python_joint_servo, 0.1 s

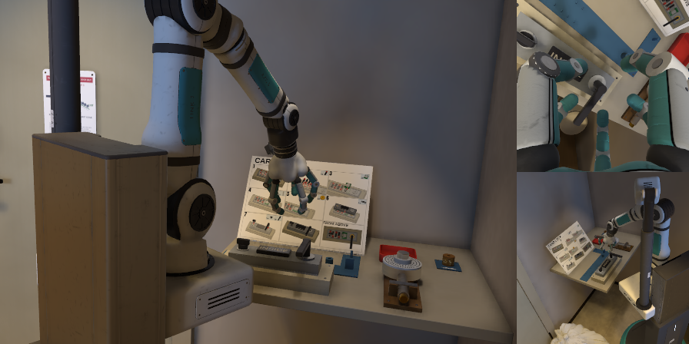R joints -12 -6 131 3 31 83, 505 107 219, 38 12 -92, 28 -96 0, 70, tips 0 -43 147, 44 -14 147, 25 35 146, -26 35 147, -41 -14 147. Torso joints 709. Base. Camera -437 -701 528, 70 69 -19, 71 -70 5
arm.servo_j([-0.217, -0.099, 2.284, 0.061, 0.545, 1.456])
arm.gripper.move(0.070)
arm.move_thumb(0.000, -0.043, 0.147)
arm.move_index(0.044, -0.014, 0.147)
arm.move_middle(0.025, 0.035, 0.146)
arm.move_ring(-0.026, 0.035, 0.147)
arm.move_little(-0.041, -0.014, 0.147)
torso.move(0.709)
base.move(0.000, 0.000, 0.000)

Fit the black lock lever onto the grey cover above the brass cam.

arm.servo_j([-0.250, -0.156, 2.385, 0.084, 0.366, 1.456])
arm.move_index(0.042, -0.013, 0.147)
arm.move_ring(-0.025, 0.035, 0.147)
arm.move_little(-0.041, -0.013, 0.147)
